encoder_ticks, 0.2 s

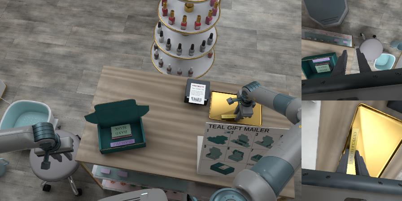R joints 79 65 -119 80 -88 51 -63, 538 -573 21, 0 0 -100, 98 -18 0, 19. L joints 105 51 -124 135 -99 68 -100, 432 254 216, 0 0 -100, 5 100 0, 30. Torso joints 833. Base. Camera 34 -37 1339, 46 -8 -88, -20 -98 -1
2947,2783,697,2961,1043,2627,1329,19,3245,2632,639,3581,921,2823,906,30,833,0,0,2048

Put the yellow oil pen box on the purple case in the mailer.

2975,2805,701,2994,1030,2652,1341,11,3245,2632,639,3581,921,2823,906,30,833,0,0,2048
